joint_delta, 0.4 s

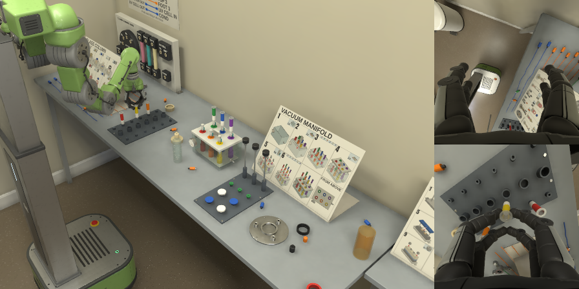R joints -36 7 28 75 126 141 7, 442 69 110, 0 1 -100, -91 42 0, 9, tips 19 -13 146, 18 12 146, -18 6 144, -18 -6 144. L joints 85 10 77 28 113 156 -133, 121 687 284, 0 -1 -100, 95 32 0, 126, tips 18 74 147, 18 -74 147, -18 -74 147, -18 74 147. Torso joints 791. Base. Camera -418 -1652 1204, 51 64 -58, 78 -62 0

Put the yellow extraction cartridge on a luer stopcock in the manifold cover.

R615410623504421592259491t500509497i500487495m500494497r500506497 L500502497501501499501500 B500500500
